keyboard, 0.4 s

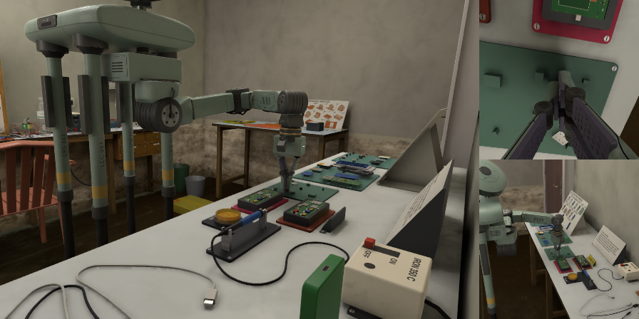R 153 263 912, 0 100 0, -89 0 46, 0. Base. Camera 289, 1 21 98, 100 -3 0

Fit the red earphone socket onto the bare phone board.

> a1 f2 s2
